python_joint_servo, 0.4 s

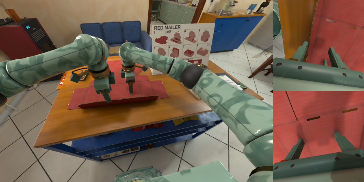R joints 89 11 -76 70 114 -118 7, 581 -51 15, 0 1 -100, -100 3 0, 88. L joints 98 23 -80 104 129 -122 30, 474 60 85, 3 -1 -100, 100 -3 3, 60. Torso joints 246. Base. Head -11 49. Camera 180 -15 417, 65 -13 -75, -19 -98 0
right.servo_j([1.545, 0.196, -1.319, 1.218, 1.985, -2.061, 0.127])
right.gripper.move(0.088)
left.servo_j([1.706, 0.404, -1.394, 1.808, 2.245, -2.123, 0.523])
left.gripper.move(0.060)
torso.move(0.246)
base.move(0.000, 0.000, 0.000)
head.move(-0.191, 0.850)

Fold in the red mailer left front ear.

right.servo_j([1.517, 0.193, -1.319, 1.210, 1.942, -2.034, 0.097])
right.gripper.move(0.090)
left.servo_j([1.798, 0.586, -1.385, 2.012, 2.429, -2.158, 0.591])
left.gripper.move(0.048)
